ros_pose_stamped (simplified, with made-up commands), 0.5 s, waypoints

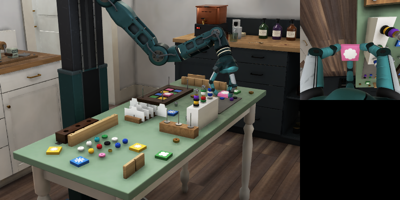R 579 195 176, 0 3 -100, -88 47 2, 55, tips 0 -35 152, 32 19 152, -30 17 152. Base. Camera 1330 -1225 644, -61 74 -30, 77 63 -2
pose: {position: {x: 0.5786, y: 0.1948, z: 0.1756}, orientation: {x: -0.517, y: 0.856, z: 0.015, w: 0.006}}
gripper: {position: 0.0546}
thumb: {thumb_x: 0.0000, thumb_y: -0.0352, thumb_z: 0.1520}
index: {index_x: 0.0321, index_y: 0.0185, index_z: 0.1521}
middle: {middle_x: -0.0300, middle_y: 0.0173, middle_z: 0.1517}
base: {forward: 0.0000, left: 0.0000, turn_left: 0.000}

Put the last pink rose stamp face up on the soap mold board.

pose: {position: {x: 0.4771, y: 0.3621, z: 0.1920}, orientation: {x: -0.700, y: 0.713, z: 0.026, w: 0.005}}
gripper: {position: 0.0398}
thumb: {thumb_x: 0.0000, thumb_y: -0.0275, thumb_z: 0.1498}
index: {index_x: 0.0221, index_y: 0.0100, index_z: 0.1481}
middle: {middle_x: -0.0229, middle_y: 0.0133, middle_z: 0.1497}
base: {forward: -0.0001, left: 0.0000, turn_left: 0.000}
